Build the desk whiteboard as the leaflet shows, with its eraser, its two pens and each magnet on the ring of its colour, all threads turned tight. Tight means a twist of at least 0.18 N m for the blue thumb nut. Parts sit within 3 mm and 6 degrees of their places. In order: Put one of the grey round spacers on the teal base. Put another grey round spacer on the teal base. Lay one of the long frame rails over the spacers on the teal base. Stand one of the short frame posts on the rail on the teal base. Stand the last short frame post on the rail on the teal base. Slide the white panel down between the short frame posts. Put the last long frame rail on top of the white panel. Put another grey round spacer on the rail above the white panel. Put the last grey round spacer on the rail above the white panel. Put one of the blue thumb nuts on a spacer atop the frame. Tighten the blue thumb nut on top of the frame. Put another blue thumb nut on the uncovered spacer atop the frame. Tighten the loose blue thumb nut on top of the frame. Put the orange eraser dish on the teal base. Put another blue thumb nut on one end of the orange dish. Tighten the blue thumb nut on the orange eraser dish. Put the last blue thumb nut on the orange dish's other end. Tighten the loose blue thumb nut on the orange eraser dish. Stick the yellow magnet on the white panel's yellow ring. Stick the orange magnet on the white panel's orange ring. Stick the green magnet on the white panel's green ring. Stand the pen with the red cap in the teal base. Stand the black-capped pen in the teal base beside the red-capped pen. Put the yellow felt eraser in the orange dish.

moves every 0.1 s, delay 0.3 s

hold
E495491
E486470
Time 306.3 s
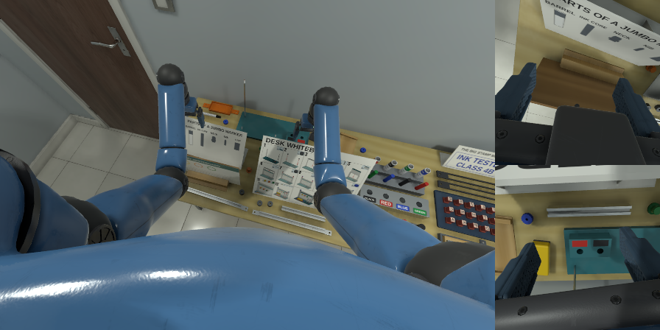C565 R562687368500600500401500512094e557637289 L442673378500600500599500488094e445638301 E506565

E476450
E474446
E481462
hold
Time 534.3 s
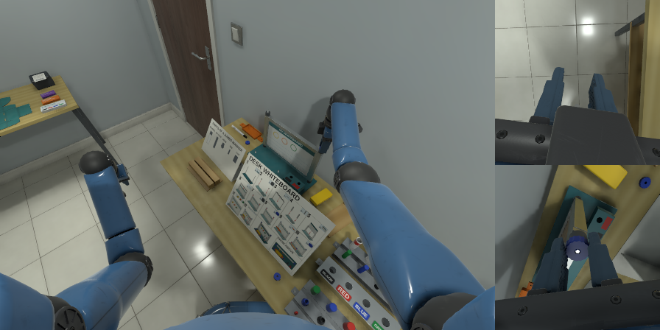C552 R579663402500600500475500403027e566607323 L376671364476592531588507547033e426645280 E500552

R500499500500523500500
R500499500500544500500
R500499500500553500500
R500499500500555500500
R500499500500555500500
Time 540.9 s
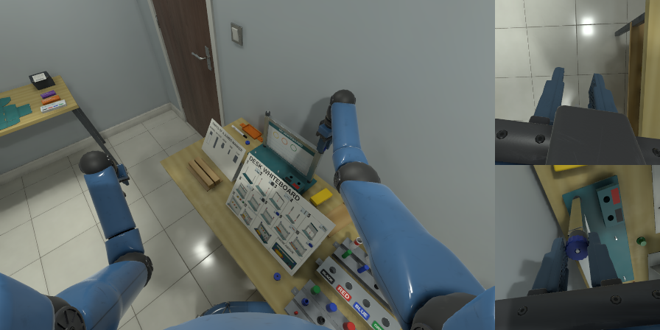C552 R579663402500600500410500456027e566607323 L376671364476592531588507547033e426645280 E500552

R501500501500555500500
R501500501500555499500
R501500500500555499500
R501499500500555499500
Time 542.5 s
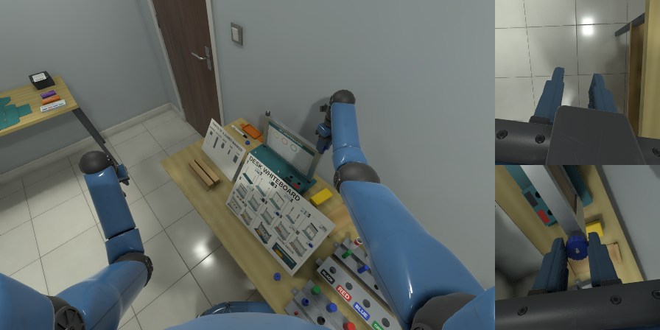C552 R579663402500600500595500531027e566607323 L377671364476592531588507547033e426645280 E500552

R501499499500500500510
R501499499500500500506
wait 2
R501500500500495500500
R500500500500476500500
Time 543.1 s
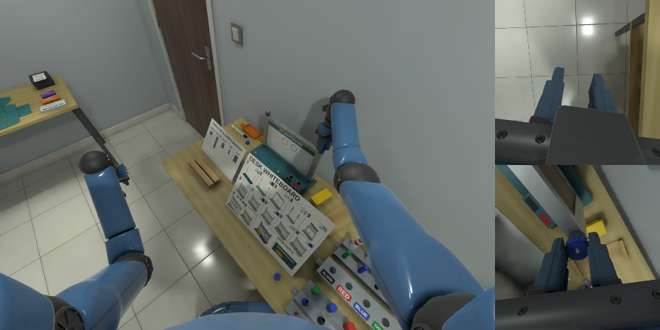C552 R579663402500600500596500526027e566607323 L377671364476592531588507547033e426645280 E500552

R500499500500456500500
R499500500500447500500
R500500500500445500500
R500500499500445500500
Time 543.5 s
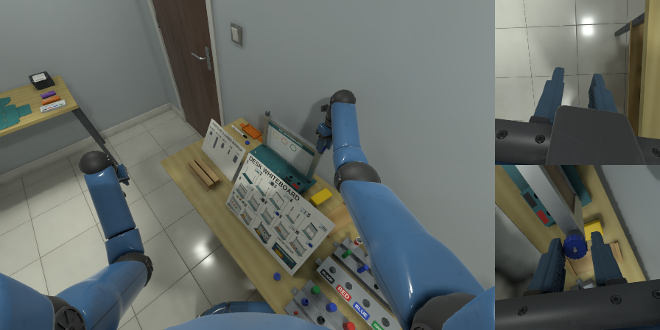C552 R579663402500600500594500534033e566607323 L376671364476592531588507547033e426645280 E500552

R500499499500445500500
R500500499500445500500
R500500500500445500500
R500500500500445500500
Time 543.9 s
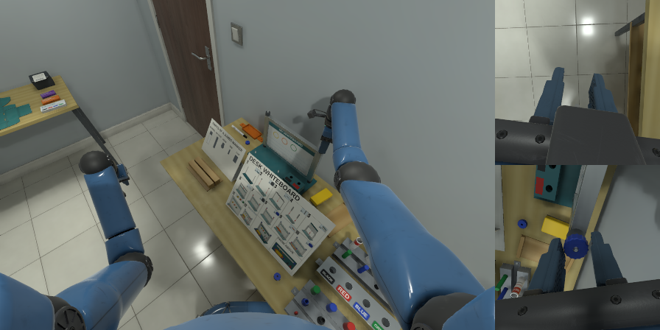C552 R579663402500600500532500595033e566607323 L376671364476592531588507547033e426645280 E500552

R500499500500445500500
R500499500500445500500
R500499500500445500500
R500500499500446500500
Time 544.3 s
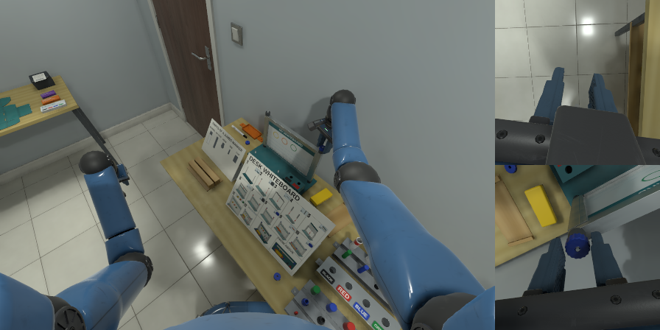C552 R579663402500600500460500592033e566607323 L376671364476592531588507547033e426645280 E500552

R500500499500446500500
R500500500500445500500
R500499500500445500500
R500499500500445500500
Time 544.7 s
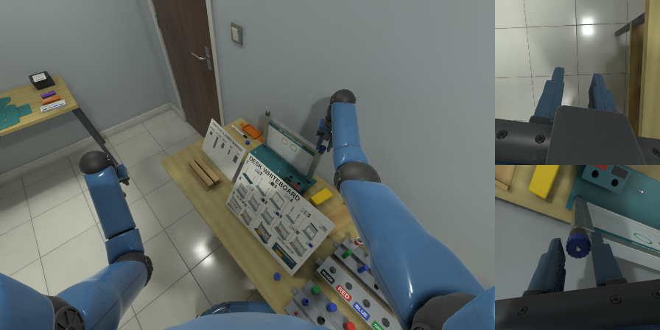C552 R579663402500600500402500522033e566607323 L376671364476592531588507547033e426645280 E500552

R500500499500445500500
R500500499500445500500
R500500500500449500485
R500499500500468500500
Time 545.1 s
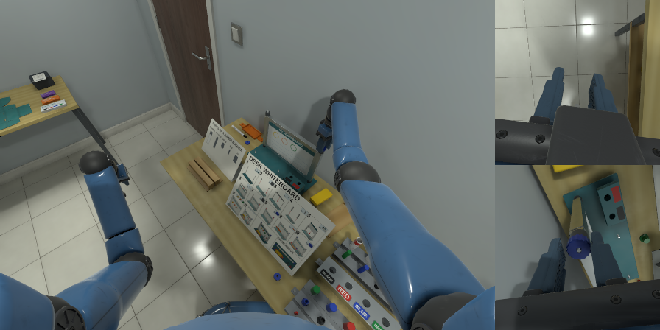C552 R579663402500600500418500442033e566606323 L376671364476592531588507547033e426645280 E500552

R500499500500489500500
R500500500
hold
hold
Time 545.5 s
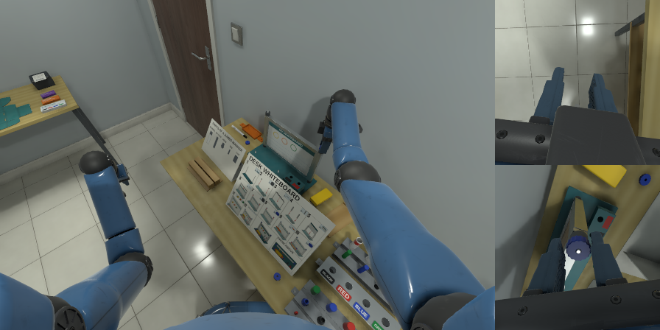C552 R579663402500600500474500403033e566606323 L376671364476592531588507547033e426645280 E500552

R500500500501504500500
R500500500500523500500
R500500500500544500500
R500500501500553500500
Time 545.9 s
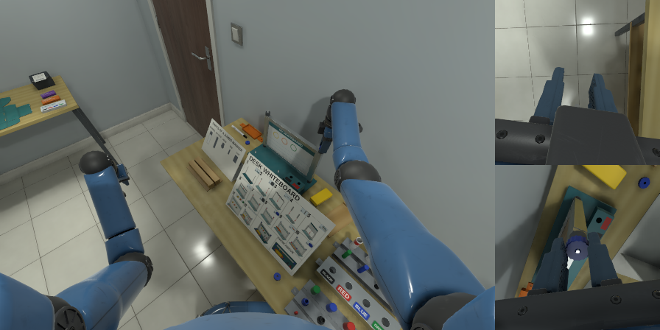C552 R579663402500600499475499403027e566606324 L376671364476592531588507547033e426645280 E500552

R500500501500555499500
R501500501500555499500
R501500501500555500500
R501500501500555500500
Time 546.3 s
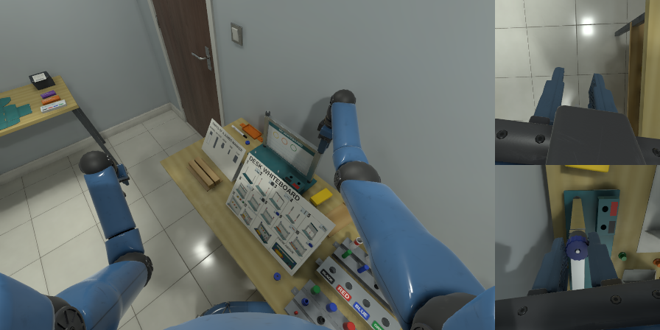C552 R579663402499600500436499424027e566606323 L376671364476592531588507547033e426645280 E500552

R501500501500555500500
R501500501500555499500
R502500501500555499500
R502500501500555500500
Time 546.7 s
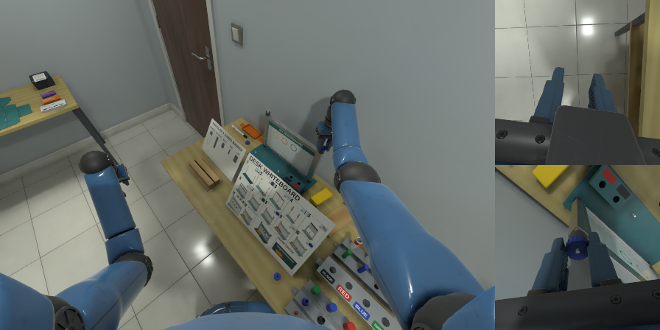C552 R579663402500600500400500496027e566607323 L377671364476592531588507547033e426645280 E500552

R502500501500555500500
R502500501499555499500
R502500501499556499500
R502499500500556500500
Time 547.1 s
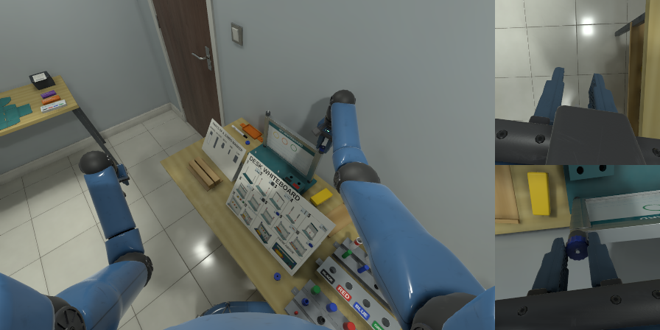C552 R579663402499600500438500579027e566607323 L377671364476592531588507547033e426645280 E500552

R503499500500555500500
R503499500499555500500
R502499500499555499500
R502499499499555499500
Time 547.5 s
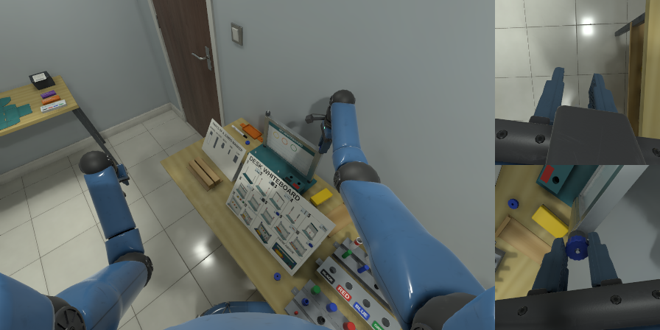C552 R579663402499600500517500598027e566607323 L377671364476592531588507547033e426645280 E500552

R502499499499551500500
R502499499500532500500
R502499499500512500500
hold
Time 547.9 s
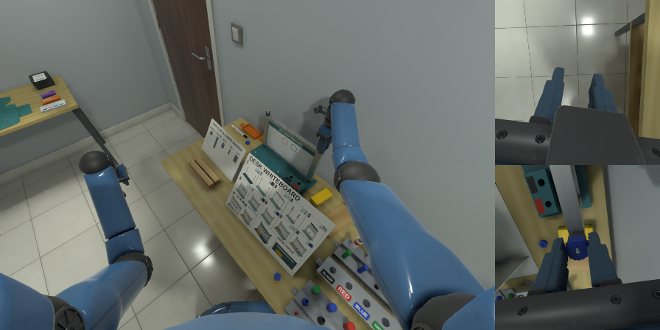C552 R579663402500600500585500553027e566607323 L377671364476592531588507547033e426645280 E500552

hold
R502499499500499500510
R502499499500499500506
hold
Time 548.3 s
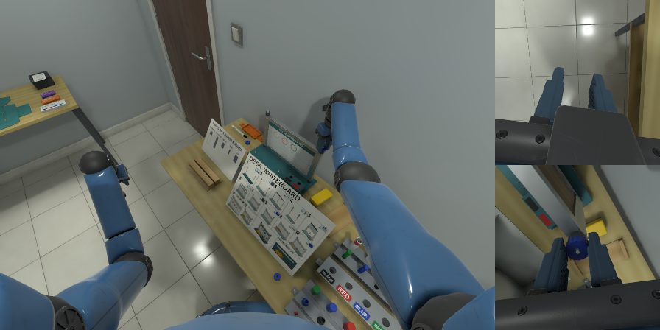C552 R579663402500600500596500526027e566607323 L377671364476592531588507547033e426645280 E500552

hold
R501500499500496500500
R500500500500477500500
R500500500500456500500
R500500500500446500500
